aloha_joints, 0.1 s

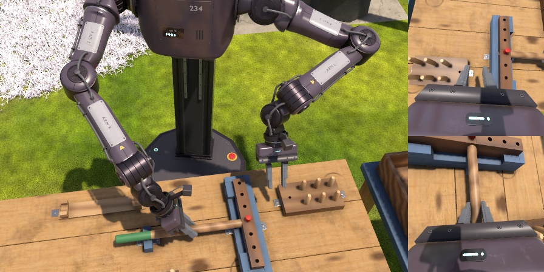R joints 76 9 -97 52 -46 17 -152, 612 76 42, 8 58 -81, 94 24 26, 23. L joints 26 74 -39 127 -61 -48 -48, 474 309 112, 59 13 -80, 22 -97 0, 30. Torso joints 771. Camera 1174 151 1250, -60 -5 -80, -10 99 1
[0.454, 1.299, -0.683, 2.219, -1.056, -0.834, -0.833, 0.27, 1.332, 0.161, -1.695, 0.914, -0.800, 0.299, -2.660, 0.21, 0.771]

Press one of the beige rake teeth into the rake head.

[0.325, 1.596, -0.715, 2.299, -0.744, -0.706, -0.906, 0.27, 1.330, 0.157, -1.696, 0.910, -0.798, 0.299, -2.659, 0.00, 0.771]
